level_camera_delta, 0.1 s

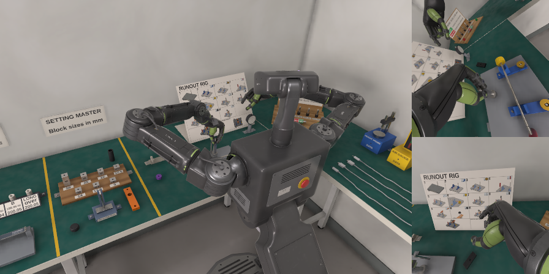R 214 680 1279, -63 76 -15, -24 0 97, 33, tips 15 14 124, 15 80 126, 6 43 74, -10 40 66, -21 39 59. L 64 768 1085, 0 100 0, -77 0 -63, 5, tips 16 -35 124, 24 -52 125, 6 -58 125, -10 -43 56, -22 -41 51. Base. Camera 882, 1 57 82, 100 -2 0

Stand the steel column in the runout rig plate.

R500500500500500500501t500500500i500500500m500500500r500500500l500500500 L501501500500540500495t497486495i500501499m499513494r499500500l500500500 B500500500
